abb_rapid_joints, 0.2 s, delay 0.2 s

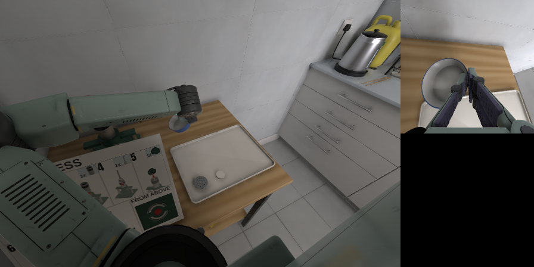R joints -40 111 89 129 115 64 -99, 708 -222 143, 61 -25 -75, -13 -97 22, 4. Torso joints 606. Base. Head -26 47. Camera 228 -35 575, 61 -31 -73, -45 -90 0
MoveAbsJ [-40.4,111.1,89.1,129.1,114.7,64.1,-98.7], vmax, fine, tool0;
g_MoveTo 3.7;
Set_torso [605.5];
Set_base [0.0,0.0,0.0];
Set_head [-26.5,46.7];

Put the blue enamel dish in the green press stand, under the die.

MoveAbsJ [-45.6,105.8,87.3,117.0,107.6,63.6,-94.9], vmax, fine, tool0;
g_MoveTo 0.0;
Set_base [0.1,0.0,0.0];
Set_head [-26.3,46.7];
